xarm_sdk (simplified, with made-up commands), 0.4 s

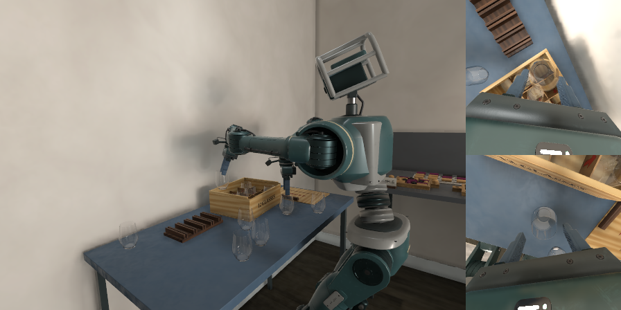R 340 -84 917, -1 0 -100, 57 -82 0, 76. L 611 66 1008, 22 26 -94, 76 -65 0, 57. Base. Camera -258 988 1281, 65 -75 -15, -76 -65 -4
right.set_servo_cartesian([340.3, -84.1, 917.2, -179.7, 0.3, 34.7])
right.set_gripper_position(586)
left.set_servo_cartesian([610.6, 65.6, 1008.1, 180.0, -20.1, 49.5])
left.set_gripper_position(441)
base.move(0.0, 0.0, 0.0)

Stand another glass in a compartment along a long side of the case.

right.set_servo_cartesian([340.4, -85.0, 905.7, -179.7, 0.3, 34.7])
left.set_servo_cartesian([610.5, 66.9, 992.5, 179.9, -20.1, 49.5])
left.set_gripper_position(396)
